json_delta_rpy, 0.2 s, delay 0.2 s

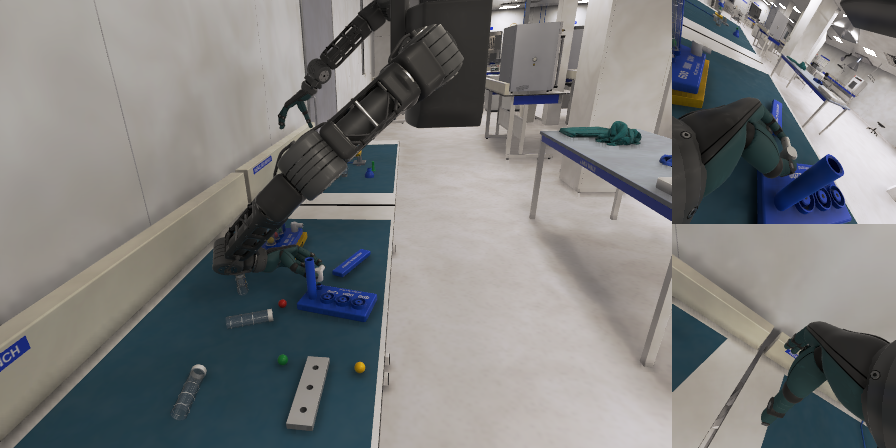R 505 -427 327, 0 0 -100, 100 0 0, 96, tips 15 -12 123, 21 106 124, 4 106 125, -13 107 122. L 305 257 66, -89 15 -43, 15 99 3, 22, tips 14 -22 124, 15 -72 125, 6 -45 63, -10 -42 56. Base. Camera 98 1121 555, 16 -91 -38, -99 -15 -5

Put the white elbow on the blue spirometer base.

{"left": {"position": {"x": 0.3, "y": 3.1, "z": -6.1}, "grip": 0.06}}
